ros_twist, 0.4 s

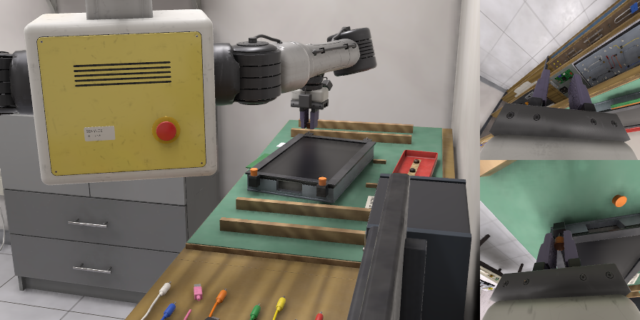R 618 -482 91, 0 0 -100, -54 -84 0, 16. L 437 -38 118, 0 0 -100, 29 -96 0, 34. Base. Camera -1180 -50 586, 94 -12 -31, -13 -99 -2

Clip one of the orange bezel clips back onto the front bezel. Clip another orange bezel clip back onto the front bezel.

right_twist: {linear: {x: 0.002, y: 0.000, z: -0.012}, angular: {x: 0.00, y: 0.00, z: 0.00}}
right_gripper: {position: 0.000}
left_twist: {linear: {x: 0.000, y: 0.000, z: 0.000}, angular: {x: 0.00, y: 0.00, z: 0.00}}
left_gripper: {position: 0.034}
cmd_vel: {linear: {x: 0.000, y: 0.000}, angular: {z: 0.000}}
